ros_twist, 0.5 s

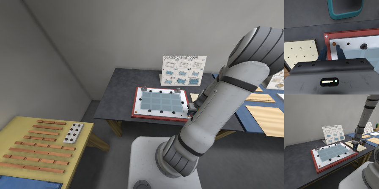R 359 -223 65, 0 0 -100, 6 100 0, 31. Base. Camera -1 153 738, 63 2 -78, 3 -100 0

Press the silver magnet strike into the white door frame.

twist: {linear: {x: 0.108, y: -0.193, z: -0.007}, angular: {x: 0.00, y: 0.00, z: 0.00}}
gripper: {position: 0.031}
cmd_vel: {linear: {x: 0.000, y: 0.000}, angular: {z: 0.000}}
